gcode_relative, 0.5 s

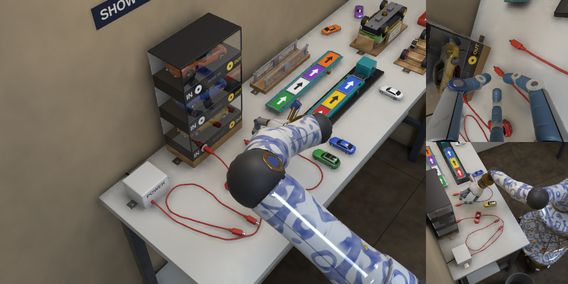R 636 -144 58, 70 5 -71, -71 -4 -71, 25, tips 0 -21 147, 18 11 146, -18 10 147. Base. Camera -7 395 955, 58 -35 -73, -57 -82 -6

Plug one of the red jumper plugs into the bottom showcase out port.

G91 G1 X29.5 Y2.6 Z-24.6 A0.3 B-0.4 C-0.5 S26.1
